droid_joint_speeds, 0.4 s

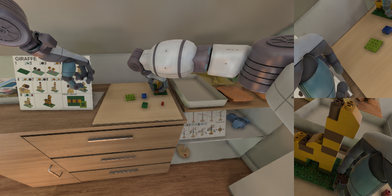R joints 136 8 -101 83 71 -107 151, 838 69 901, 25 7 -97, 25 -97 0, 25, tips 22 35 153, 30 79 154, 6 81 154. L joints 144 85 -83 133 81 -83 48, 578 360 1036, -1 0 -100, -100 0 1, 9, tips 24 -37 133, 26 -79 136, 9 -54 93. Torso joints 282. Base. Camera 262 18 1246, 79 16 -59, 20 -98 0

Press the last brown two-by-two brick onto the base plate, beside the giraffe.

[-0.01, -0.03, -0.01, -0.02, 0.00, -0.05, 0.05, 0.91, 0.000, 0.000, 0.000, 0.000, 0.000, 0.000, 0.000, 0.000, 0.000, 0.00, 0.00, 0.00, 0.00, 0.00, 0.00, 0.00, 0.92, 0.000, 0.000, 0.000, 0.000, 0.000, 0.000, 0.000, 0.000, 0.000, 0.000, 0.000, 0.000, 0.000]
